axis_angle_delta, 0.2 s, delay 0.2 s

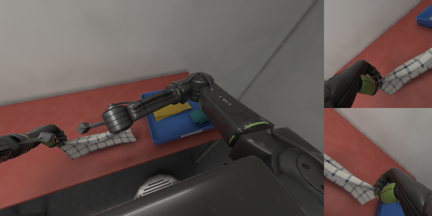R 389 63 159, -1 1 -100, 100 1 -1, 0, tips 16 42 122, 21 56 124, 4 53 124, -13 52 121, -27 54 109. L 383 323 160, -2 0 -100, -100 -2 2, 0, tips 16 -41 123, 21 -55 125, 4 -56 125, -12 -51 122, -28 -52 109. Base. Camera 95 -20 609, 59 -19 -78, -30 -96 0

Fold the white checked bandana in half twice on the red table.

right position: -0.4 -0.1 -0.9; thumb: 0.1 1.1 -0.4; index: -0.1 -0.7 -0.3; middle: 0.0 -0.2 -0.1; ring: 0.0 0.0 0.0; little: 0.0 0.0 0.0
left position: -0.4 -0.1 -0.8; thumb: 0.2 -1.7 -0.7; index: -0.1 1.0 -0.4; middle: 0.1 0.5 -0.2; ring: 0.0 0.0 0.0; little: 0.0 0.0 0.0
base: 0.0 0.0 0.0
